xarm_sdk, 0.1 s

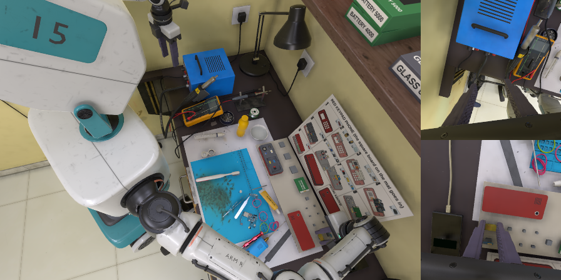R 426 -610 29, -3 1 -100, 43 90 0, 24. L 423 259 250, 0 0 -100, 0 -100 0, 60. Base. Camera 82 -364 898, 31 33 -89, 75 -66 2
right.set_servo_cartesian([426.2, -609.9, 29.3, -179.8, -1.8, 154.7])
right.set_gripper_position(162)
left.set_servo_cartesian([423.3, 258.5, 250.1, 180.0, 0.0, -0.1])
left.set_gripper_position(399)
base.move(0.0, 0.0, 0.0)

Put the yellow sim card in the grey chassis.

right.set_servo_cartesian([429.0, -601.8, 48.3, -179.8, -1.8, 149.7])
right.set_gripper_position(141)
left.set_servo_cartesian([423.2, 258.7, 250.1, 180.0, -0.1, -0.1])
